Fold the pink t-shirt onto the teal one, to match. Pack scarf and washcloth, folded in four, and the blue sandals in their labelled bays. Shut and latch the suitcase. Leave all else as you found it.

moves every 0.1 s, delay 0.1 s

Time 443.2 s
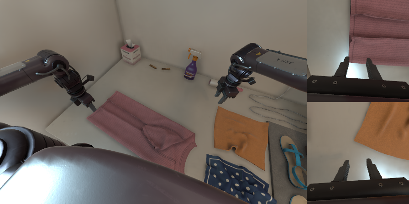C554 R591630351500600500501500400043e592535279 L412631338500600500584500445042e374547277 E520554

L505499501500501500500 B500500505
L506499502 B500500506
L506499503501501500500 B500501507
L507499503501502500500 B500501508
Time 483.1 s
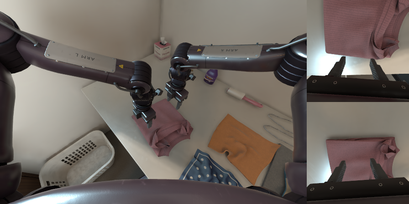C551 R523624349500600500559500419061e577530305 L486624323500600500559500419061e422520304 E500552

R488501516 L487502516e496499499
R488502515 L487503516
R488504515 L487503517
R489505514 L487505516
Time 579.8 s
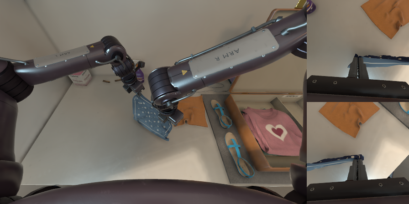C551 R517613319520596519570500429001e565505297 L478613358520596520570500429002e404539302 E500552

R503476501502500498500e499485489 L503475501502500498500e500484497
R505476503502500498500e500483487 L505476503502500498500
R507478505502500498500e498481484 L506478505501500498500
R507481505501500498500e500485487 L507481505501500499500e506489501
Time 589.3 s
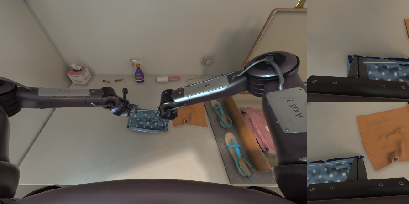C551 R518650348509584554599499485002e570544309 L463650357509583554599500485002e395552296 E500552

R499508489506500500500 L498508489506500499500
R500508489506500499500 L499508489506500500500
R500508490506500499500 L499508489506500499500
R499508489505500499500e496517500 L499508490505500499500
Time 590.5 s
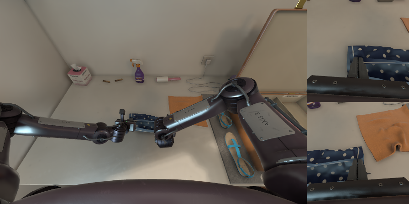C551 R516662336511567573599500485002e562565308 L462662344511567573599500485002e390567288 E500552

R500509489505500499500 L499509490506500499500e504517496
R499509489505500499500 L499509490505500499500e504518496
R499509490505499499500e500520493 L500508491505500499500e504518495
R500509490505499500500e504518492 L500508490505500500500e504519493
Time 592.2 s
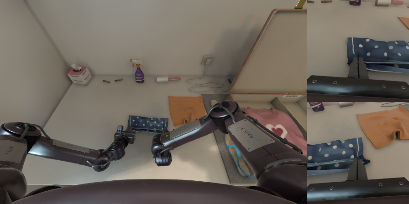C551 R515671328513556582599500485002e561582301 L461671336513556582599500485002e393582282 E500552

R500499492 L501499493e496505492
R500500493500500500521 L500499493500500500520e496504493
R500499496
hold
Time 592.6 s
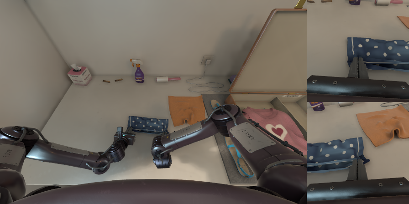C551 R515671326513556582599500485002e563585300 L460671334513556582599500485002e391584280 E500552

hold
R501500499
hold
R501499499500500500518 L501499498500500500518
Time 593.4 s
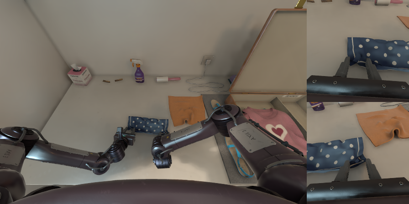C551 R515671326513556582599500485041e563585300 L460671334513556582599500485040e391584279 E500552

hold
hold
R500498496 L501498496
R500496493 L500496493e497502494
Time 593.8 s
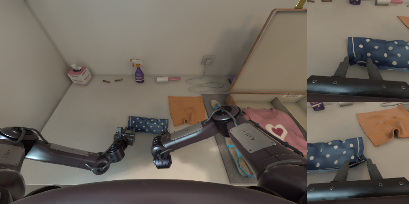C551 R515671325513556582599499485044e564586299 L460671333513556582599500485044e391584279 E500552

R500493490499500501500e512504495 L500494490499500501500e493502489
R499491487498500501500e517506492 L499491488498500501500
R499488486496500501500e520509489 L499487486496500501500
R498484486494500501500e524509486 L499484486494500501500
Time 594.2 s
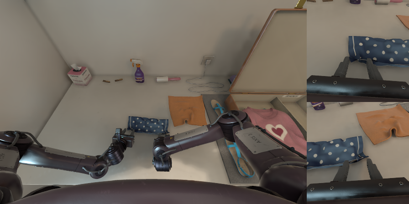C551 R514667320512559580599500485045e571590295 L460667329512559580599500485044e387583275 E500552

R498480487492500501500e529509481 L499480489492500501500
R499477490490500502500e531513475 L500478491490500501500
R500477494490500502500e528516470 L501477493489500501500
R500478496491500502500e523519465 L502478496489500502500
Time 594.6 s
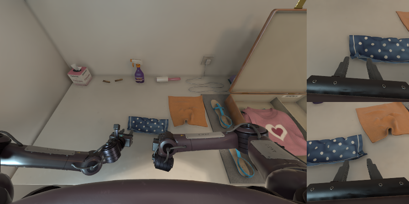C551 R513658316511571570599500485045e584596283 L459658325511570570599500485044e379573271 E500552

R499480498491500502500e516523460 L502480498490500502500
R500482501491499501500e508525457 L501483500491500501500
R499483502492499501500e498525457 L501485501491500501500
R501484503493500501500e488526456 L499486502491500502500
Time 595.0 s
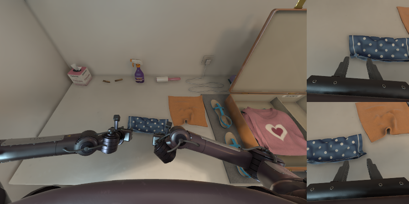C551 R513650316509580559599500485045e588608263 L460650325509579560599500485044e376569269 E500552

R502486505492500501500e479525456 L500488503491500502500
R503489504493500501500e474521461 L500490503491499501500
R502493502496500501500e482512479 L500494502
Re495503496
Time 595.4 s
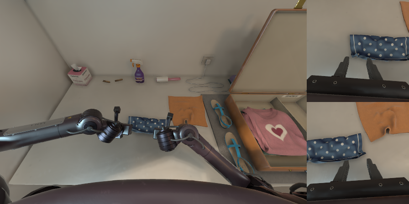C551 R514646318507586550599500485045e578617247 L459646327508585552599500485044e379570273 E500552

R501499500
hold
hold
hold
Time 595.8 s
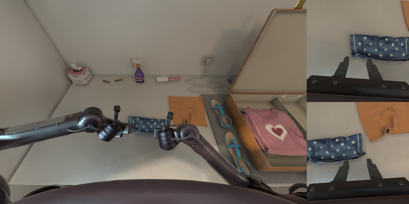C551 R514646318508586551599500485045e579617247 L459646327508586551599500485044e379570274 E500552

hold
L502499499
hold
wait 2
Re504498502
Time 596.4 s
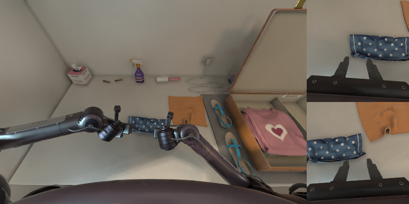C551 R514646318508586551599500485045e579617247 L460646327508586551599500485044e380571274 E500552

Re512495505
Re517492507
Re517491507
Re515491507
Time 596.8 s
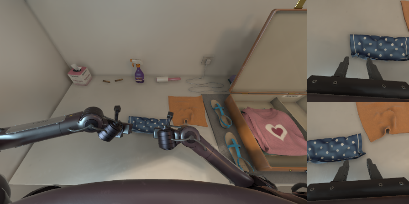C551 R514646318508586551599500485045e585614249 L460646327508586551599500485044e380571274 E500552

Re513492508 L500500499
Re512492508
Re511492509
Re509492510
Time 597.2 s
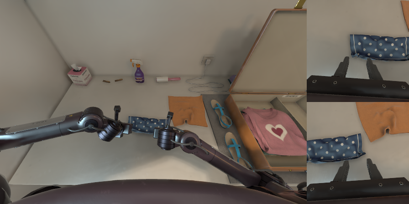C551 R514646318508586551599500485045e591610253 L459646327508586551599500485044e380571274 E500552

Re507493510
Re505493511
Re503494512
Re502494512
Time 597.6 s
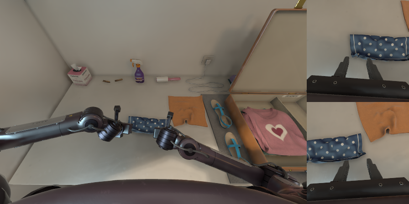C551 R514646318508586551599500485045e593606258 L459646327508586551599500485044e380571274 E500552

Re501494513
Re499494513
Re498495514
R500499499e496496515
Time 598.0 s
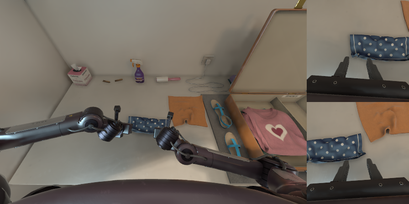C551 R514646318508586551599500485045e594604264 L459646327508586551599500485044e380571274 E500552

Re495496516
Re494495517
Re493494518
Re492493518
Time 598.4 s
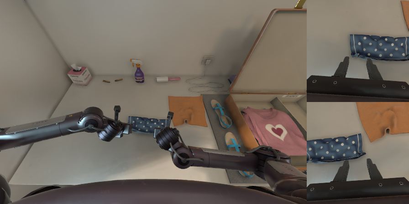C551 R514646318507586551599500485045e592601272 L459646327508586551599500485044e380570274 E500552

Re491492519
Re490492520
hold
hold
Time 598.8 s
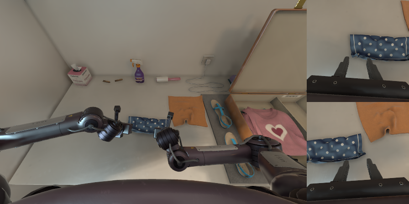C551 R514646318507586551599500485045e588597279 L459646327508586551599500485044e380570274 E500552

hold
hold
hold
R500498501501501500500
R498497504503501501500
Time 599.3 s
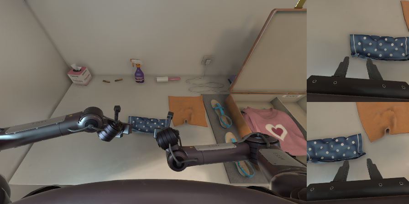C551 R514646318508586551599500485045e588597280 L459646327508586551599500485044e380570274 E500552

R497496507504501501500
R496495510506502502500
R494493513508503503500e498499502
R492492515508503504500e499499501
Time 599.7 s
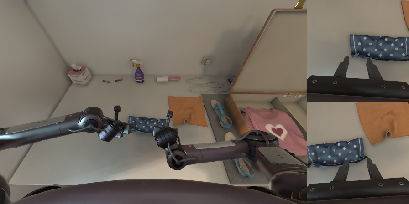C551 R512644323507582557598504482045e588596281 L459646327508586551599500485044e380570274 E500552

R490491517509503505500e498499503
R487489518511502506500e498498504
R485488519511502507500e498497504
R483488520511502509500e497497505
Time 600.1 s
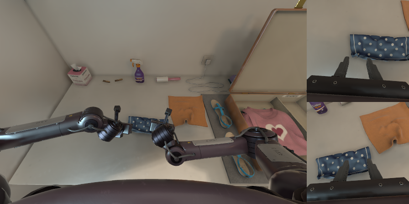C551 R507640331504573568597514480045e587593284 L459646327508586551599500485044e380570274 E500552

R480488520512501511500e497497505
R477487519511499512500e498496505
R475488518510498513500e498495505
R473489516509497515500e498494506
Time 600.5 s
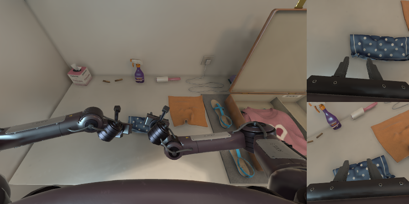C551 R498635341494560579593533482045e585590288 L459646327508586551599500485044e380570274 E500552

R470491513507496516500e498493507
R469493511504495517500e498492507
R469496509502494518500e498491507
R470499505499493518500e498490508
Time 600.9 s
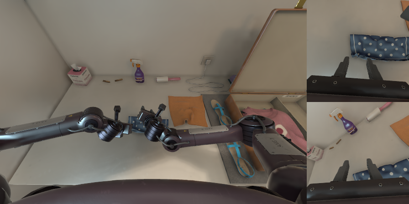C551 R484632347476549584583556492045e583586292 L460646327508586551599500485044e380570274 E500552

R472503502495493517500e498490508
R474507499491493516500e498489508
R476511497488493515500e497487509
R480514494485493513500e495486510
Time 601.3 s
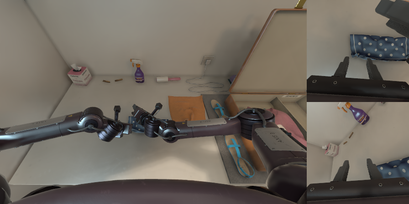C551 R472634348455547576567574493045e581581297 L459646326508586551599500485044e380570273 E500552

R483516492482495511500e494486510
R487519490480497509500e491486510
R491521489478499507500e489485511
R495521489476501504500e488484511
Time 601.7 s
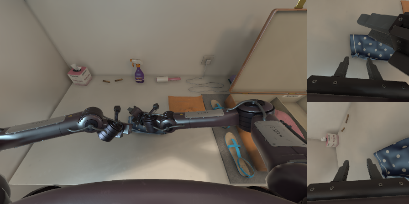C551 R464642345443557559555580476045e578575301 L459646326508586551599500485044e380571273 E500552

R500521489475503501500e486484511
R505519489475506499500e485484510
R511518490476509496500e485485509
R516515491476511494500e484483509
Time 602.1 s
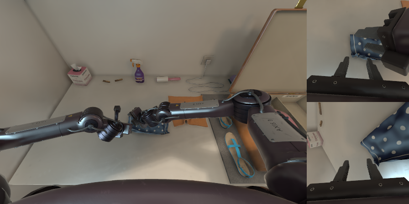C551 R465652341445575538551566444045e572568305 L460646326508586551599500485044e380570273 E500552

R519512492477513493500e485484508
R522509494479515492500e487486506
R524507494481517491500e485485506
R525503495483518490500e486486505
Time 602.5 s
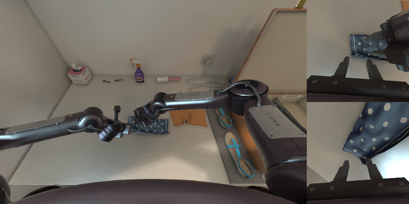C551 R473657338460589520542537417045e566561308 L460646326508586551599500485044e380571273 E500552

R526500496485518489500e487488504
R525498496487518489500e486487504
R524496497489518489500e487489503
R522494497491517490500e489491502
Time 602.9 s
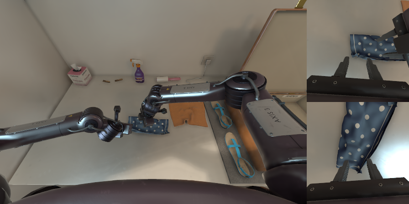C551 R484657336479597508520512403045e562555310 L460646326508586551599500485044e380570273 E500552

R520493498492516491500e491492501
R518493497494514492500e490493502
R516493498495513493500e492492501
R513494498496511494500
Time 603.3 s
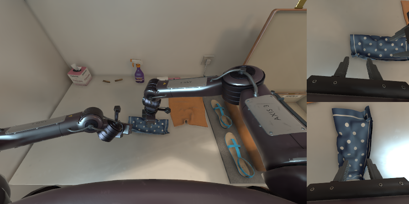C551 R492655336493600500498500400045e559552310 L460646326508586551599500485044e380570273 E500552

R510494498497508495500
R507496497498506496500
R505497499
R503499499500501499500
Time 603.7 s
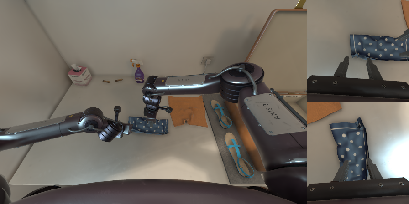C551 R496653335499600497486496401045e558551310 L460646326508586551599500485044e380571273 E500552

R502499499
hold
hold
L500499501499504502500
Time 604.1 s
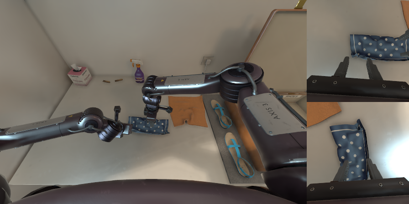C551 R496653335500600497485497401045e557551311 L460646326508586551599500485044e380571273 E500552

R501499499500500500496 L498499504498508503497
L498499506497510503500
R501500499500500500494 L497500507497512503500
L497500507497513504500
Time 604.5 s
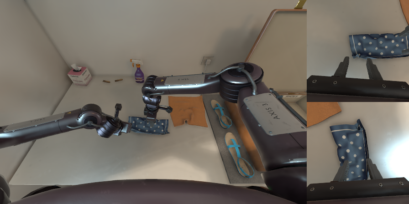C551 R496653335500600496485496401038e557551310 L458647329511588546595504470044e379569273 E500552

L497500506497513504500
L499500506496513504496
R501499499500500501496 L499501506496513504494
R501500499 L499501505497514504500
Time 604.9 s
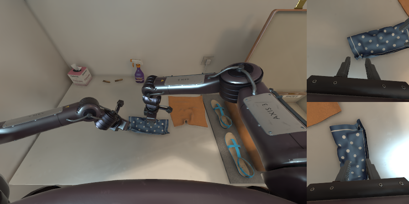C551 R496653335500600496485496401035e558551310 L457647332514591539587507452035e380567275 E500552

L499501505497514504500
L499501504497513504500
R501500499500500500496 L500500504497513504496
L500501504496513505500
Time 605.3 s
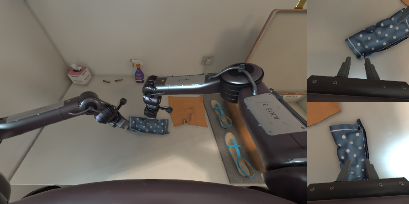C551 R496653335499600496485496401031e558551310 L456648335516594531575509434031e381566278 E500552

L500501504496513505500
R501500499 L501501504497513504500
R501500499501500500496 L501502503497513504496
R501500498 L501502503497513504500
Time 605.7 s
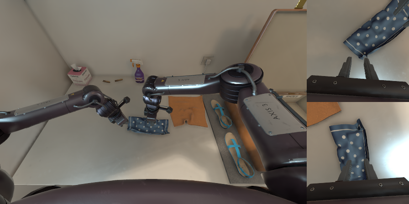C551 R496654335499600497485496401027e558552310 L456649336515596523559510420027e384566282 E500552

R501500499500500500500 L501502503497513504500
R501501499 L502502502496513504500
R501501499500500500496 L502502502496513504496
R501501499 L503502503497513504500
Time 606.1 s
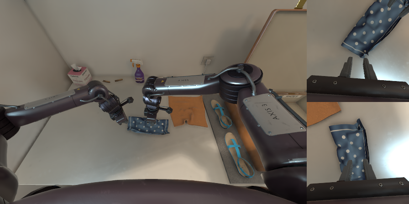C551 R496654335500600497485496401023e557552310 L457650338513598514539508408023e388566287 E500552

L503502502497514504500
R501501499 L502503501497514504500
R501501499500500500496 L502503501497513504495
R501501498 L503503502497513504500e515495515
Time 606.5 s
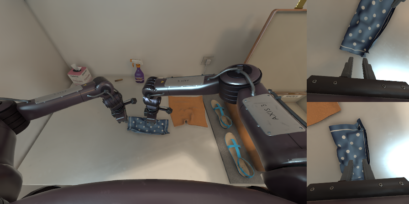C551 R496655335500600496485496401019e557552310 L457652339510599507521505402018e393566291 E500552

R501501498 L503503502497513505500
R501501499 L503503502497513505500e517493515
R501501499500500501496 L504503501496513504496
R501502499 L504503500496513504500e518492514
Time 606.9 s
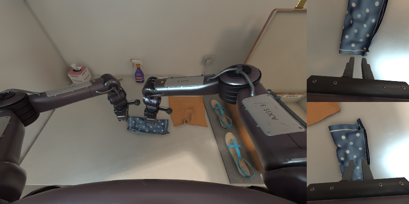C551 R496655335499600496485496401015e557553310 L458653341504600500501500400014e400563297 E500552

R501502499 L504504500497513504500e519492514
R501503498 L505505501498510503500e517496511
R501506498e495500500 L506508501499506502500
R501511499e493504500 L508513501500503501500
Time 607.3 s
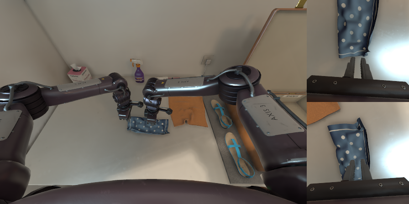C551 R496657335499600496485496401015e557553310 L460656341499600496485496401014e406560302 E500552

R500515499 L510518500
R501519498 L509521500
R501519499 L505521500
R500519499 L503520499
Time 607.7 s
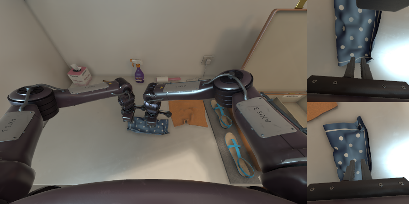C551 R496666335499600496485496401015e554558310 L463666342499600496485496401014e411565303 E500552

R500519499 L501520498
R501518499 L501518499500500500500
R501516499 L500516499
R501513499 L501512499
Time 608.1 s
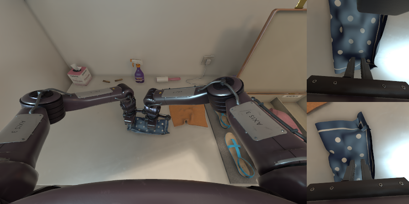C551 R496674335499600496485496401015e552563309 L464674342499600496485496401014e414569303 E500552

R500509499 L500509499
R501504499 L500504499500500500497
R501501498500500500497
R501500499500500500508
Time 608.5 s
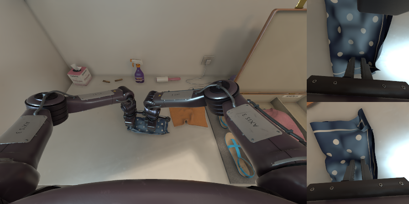C551 R496676335499600496485496401015e551565308 L464676342499600496485496401014e415571303 E500552

R501499499 L501499499501500500509
hold
hold
hold
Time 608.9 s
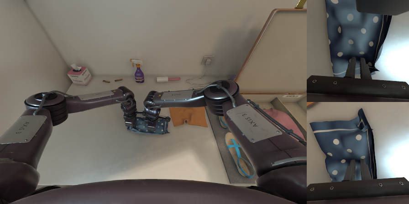C551 R496676335499600496485496401013e551565308 L464676342499600497485497401013e415571302 E500552

hold
hold
hold
R501500499501500499500 L500500499
R501501498501500499507 L500500499500499500507
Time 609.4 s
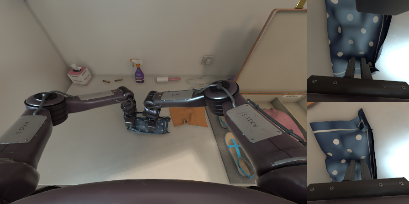C551 R496676335499600496485496401012e551565308 L464676342499600497485496401013e415571302 E500552

R500501497 L500500497
R500501495500500500514 L500500496500500500506
R500500494 L500500495
R501500494500500500520 L500500495500500500507
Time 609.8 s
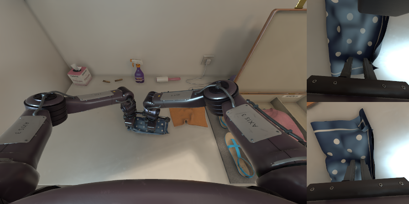C551 R496677334500600497485497401018e551565308 L463677341500600497485497401026e414571302 E500552

R501501496 L500500495
R500501496499500500507 L500500495500500501506
R500500494 L500500495
R500501494500500500506 L500500495499500500507
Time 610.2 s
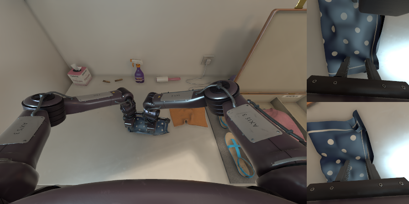C551 R496676333500600497485497401040e551565308 L463676340499600497485497401039e413571302 E500552

R500501494 L500500495
R500500495499500500507 L500500495500500500506
R500500495 L499500495
R500501495500500501506 L499500495500500500507
